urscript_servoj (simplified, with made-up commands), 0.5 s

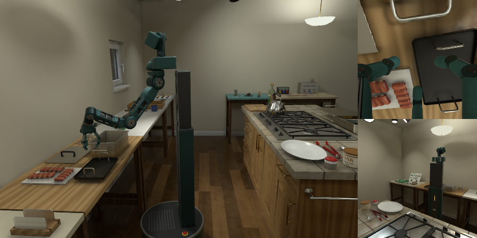R joints -29 36 83 -41 -106 -118, 540 175 142, 0 -1 -100, -64 77 0, 68, tips 0 -42 153, 37 21 152, -36 21 152. Torso joints 754. Base. Camera 114 1748 685, -11 -96 -24, -99 12 -3
servoj([-0.5081, 0.6311, 1.4560, -0.7224, -1.8496, -2.0537])
rq_move(139)
set_thumb([0.000, -0.042, 0.153])
set_index([0.037, 0.021, 0.152])
set_middle([-0.036, 0.021, 0.152])
set_torso([0.754])
set_base([0.000, 0.000, 0.0000])

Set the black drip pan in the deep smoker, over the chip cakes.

servoj([-0.7653, 0.7460, 1.2402, -0.7284, -1.8465, -1.8946])
set_base([0.000, 0.000, -0.0002])
